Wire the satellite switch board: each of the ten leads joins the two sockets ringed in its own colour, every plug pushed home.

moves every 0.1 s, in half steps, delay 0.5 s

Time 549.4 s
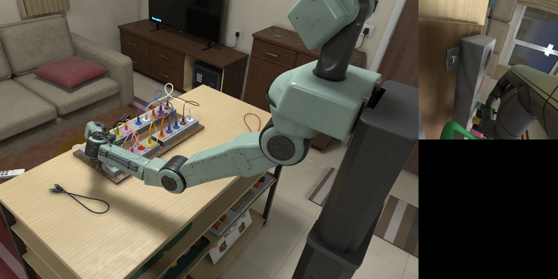C535 R408709551540539583410497544000t524542629i524567632m508554575r486552567e491674453

Rt499499499i500503498m500498505r500499506
Rt499497499i499506498m500500504r500499507
Ri499507499m500500507r500499506
Rt499497500m500500503
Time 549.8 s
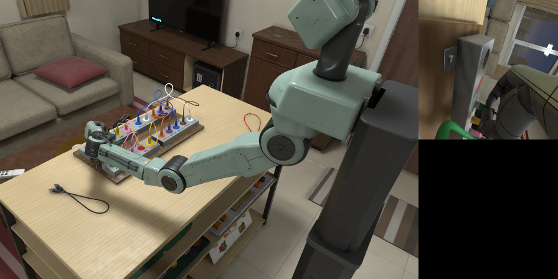C535 R408708551540539583410497544000t523542629i524567632m508553580r486550571e491674453

Rt500499500i500502500m500500503r500500501
Rm500500502
R500500496t500498500i500501500
R493494482t500496500i499503500
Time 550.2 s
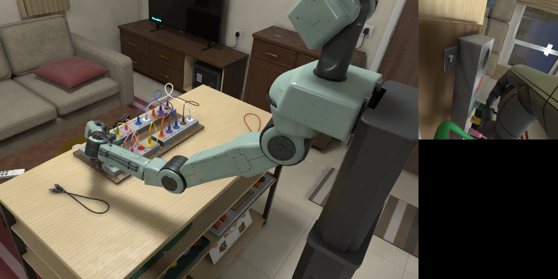C535 R409708550540539583410497544000t523541629i525569630m508552584r486549577e491674453

R482488465
R475478450
R471470442
R472460436
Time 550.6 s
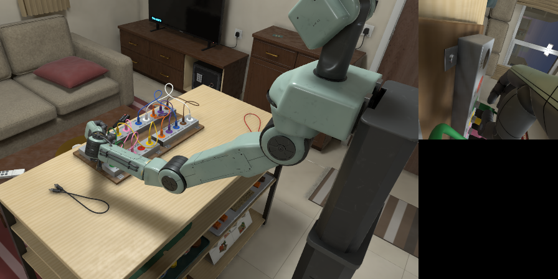C535 R409708550540539583410497544005t522539628i524574630m508552589r486548580e491674453

R473454438
R484462457498504504500
R497472482497508510500
R506480496497514520500
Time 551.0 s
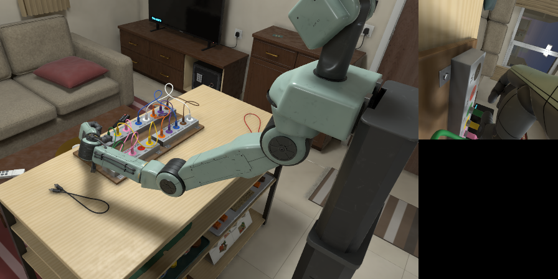C535 R404705542539539583410497544010t522536628i523577630m508552590r486548580e490674450

R508482500494518528500
R508482500492520530500
R510480503492522530500
R514480507492522530500
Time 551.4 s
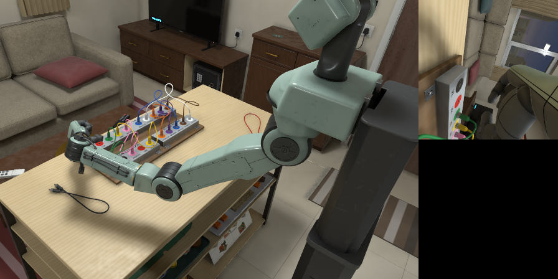C535 R400696531540541582411495546010t522535628i523577630m508552590r486548580e487674444

R516480509494520530500
R516480509494520530500
R518478509492520530500
R517478511492520530500
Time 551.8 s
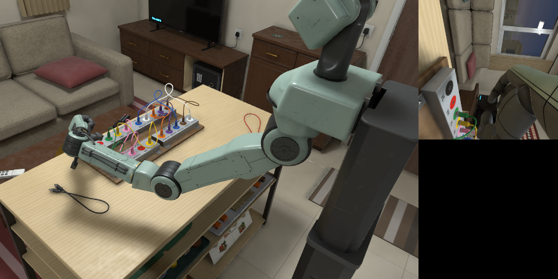C535 R402693530541553574421480558010t522535628i523577630m508552590r486548580e486673444

R517480511492520530500
R517480511492520528500
R518478509494522528500
R516478509494522530500
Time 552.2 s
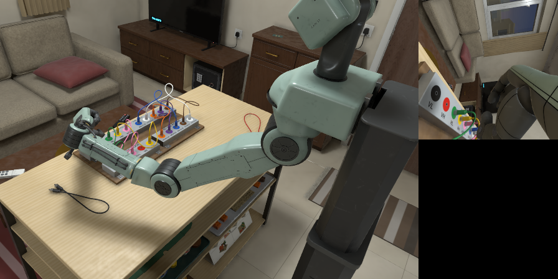C535 R405689532538566565437467570010t522535628i523577630m508552590r486548580e485672446

R516480509494520530500
R514484509495516522500
R510488507495510516500
R504494502498506508500
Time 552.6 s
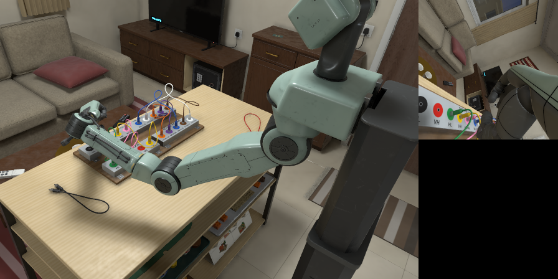C535 R409685534531577555457459581010t522535628i523577630m508552590r486548580e486671448

R502498500500502502500
hold
hold
hold
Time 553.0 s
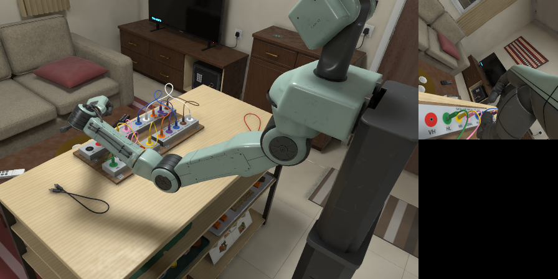C535 R411681535522585548477456587010t522535628i523577630m508552590r486548580e486670450

hold
Re498504500
Re496508502
Re496510502
R500498500e496512502
Re494514502
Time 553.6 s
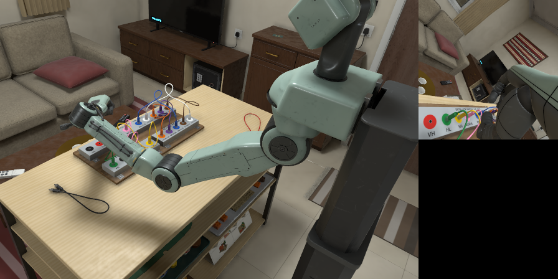C535 R412681535521585548479456588010t522535628i523577630m508552590r486548580e486670450

Re494516502
Re492518504
Re492520504
R500498500e490520503
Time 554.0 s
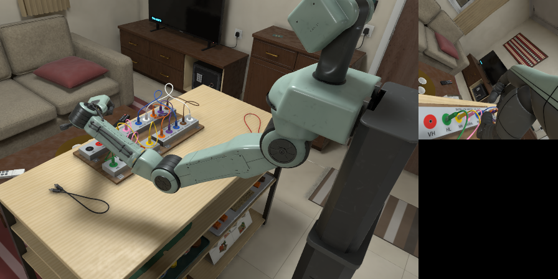C535 R412681535521585548479456588010t522535628i523577630m508552590r486548580e485672450

Re490522503
Re490524503
Re490524505
Re488522505
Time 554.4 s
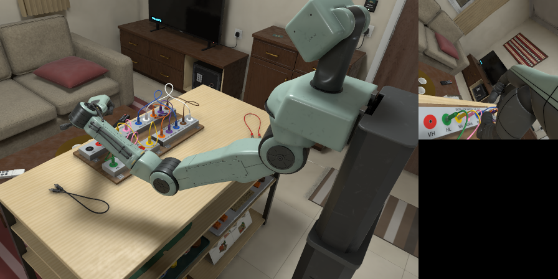C535 R412681535521585548479456588010t522535628i523577630m508552590r486548580e484675451

Re488522505
Re488522505
Re488522505
Re488520505
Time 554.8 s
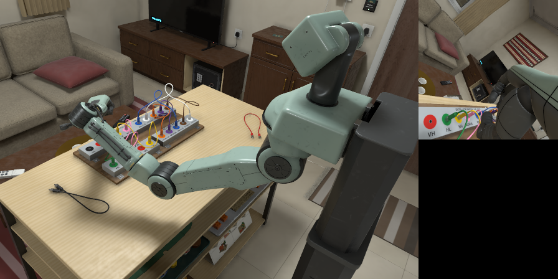C535 R412681535521585548479456587010t522535628i523577630m508552590r486548580e482680452

Re488518505
Re488518505
Re488520505
Re488518505
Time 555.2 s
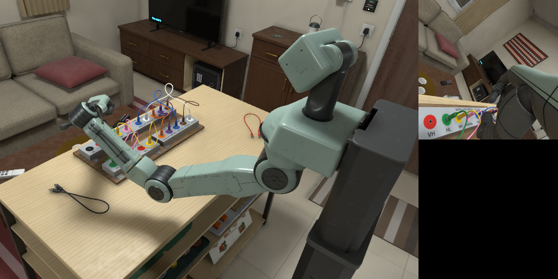C535 R412680535521585548479456587010t522535628i523577630m508552590r486548580e480686453

Re490518505
Re490516505
Re490516503
Re490516503
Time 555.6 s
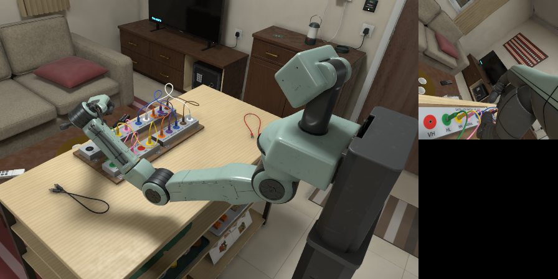C535 R412681535521585548479456588010t522535628i523577630m508552590r486548580e477690454

R500502500e490514503
Re492512504
Re494508504
Re494508502
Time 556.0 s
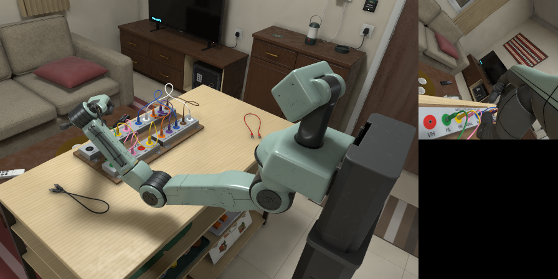C535 R412680535521585548479456587010t522535628i523577630m508552590r486548580e474694455

hold
Re496506502
hold
hold
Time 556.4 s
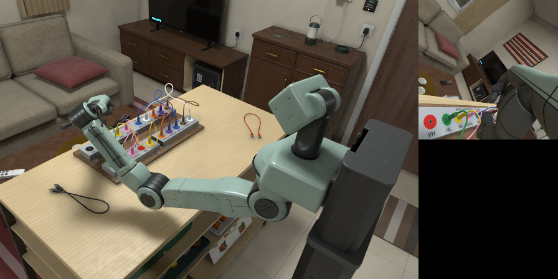C535 R412681535521585548479456587010t522535628i523577630m508552590r486548580e472697456

hold
hold
R518486509500502504500
R537470522497504510500
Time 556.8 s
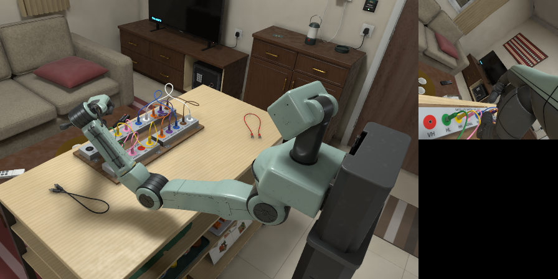C535 R412680535521585548479456587010t522535628i523577630m508552590r486548580e471698456

R562468540495508514500
R581474553495510514500
R589488557495510514500
R591498557493512512500
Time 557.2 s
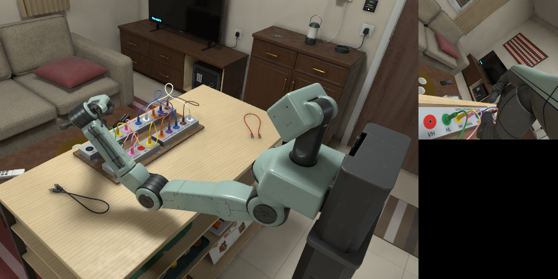C535 R412681535521585548479456587010t522535628i523577630m508552590r486548580e471699456

R591500559495512510500
R591500559495510510500
R591502557495510512500
R591500555497510512500
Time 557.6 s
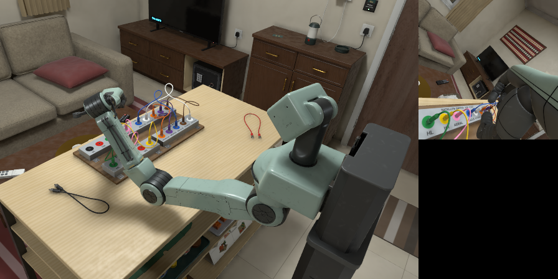C535 R424674543515588545488457589010t522535628i523577630m508552590r486548580e475699463

R593500555497510510500
R593500557497510510500
R591500557497510512500
R591502555497508512500
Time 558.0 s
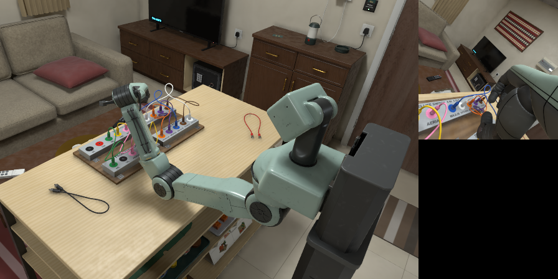C535 R444674556511591540499460592010t522535628i523577630m508552590r486548580e484703475

R593502555497508512500
R593502555497510512500
R593504555497510512500
R593508555497510512500
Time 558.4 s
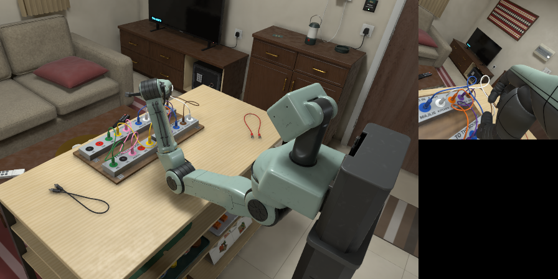C535 R464674568505593537509462592010t522535628i523577630m508552590r486548580e495706486

R591510555497508512500
R589512557497508512500
R591516557497510512500
R591520555497510512500
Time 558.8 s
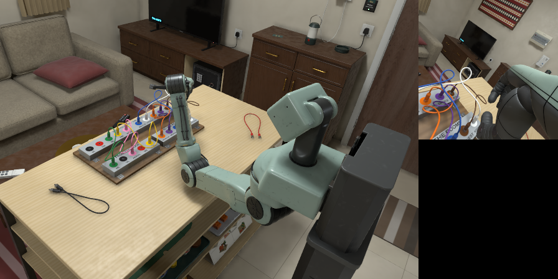C535 R484675580499594535519466592010t522535628i523577630m508552590r486548580e508706496

R589524553497508514500
R589526553499508514500
R589528553499510512500
R589532553497510512500
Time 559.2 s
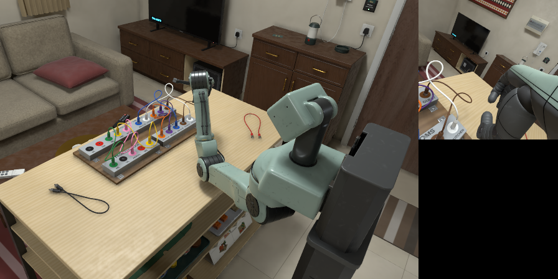C535 R504677593492594533528470591010t522535628i523577630m508552590r486548580e522706504

R587534553497508512500
R587538553497508512500
R585540551499508514500
R583544551499510514500
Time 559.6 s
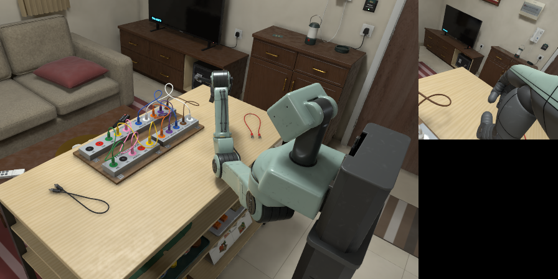C535 R524682605485594531536476590010t522535628i523577630m508552590r486548580e538706509

R583546551497510514500
R581546551499508514500
R581548551499508512500
R581550551499510512500
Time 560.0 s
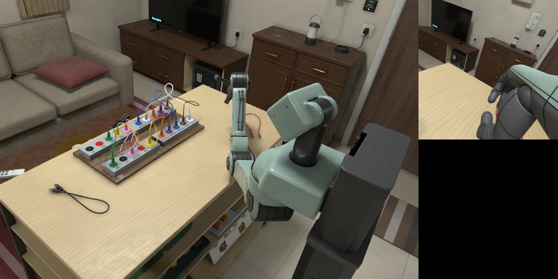C535 R543690617478593529544482588010t522535628i523577630m508552590r486548580e551705512

R581548551501512514500
R577546546503510514500
R562538538503508510500
R543528526504508506500
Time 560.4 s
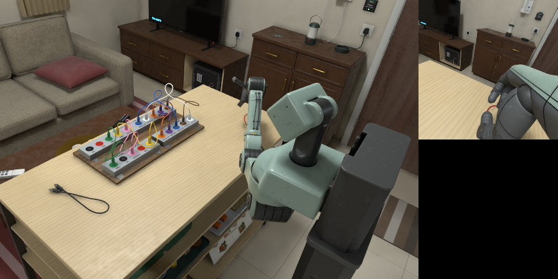C535 R561700628470591529551490585010t522535628i523577630m508552590r486548580e563702513

R521512513
R504502504
hold
hold
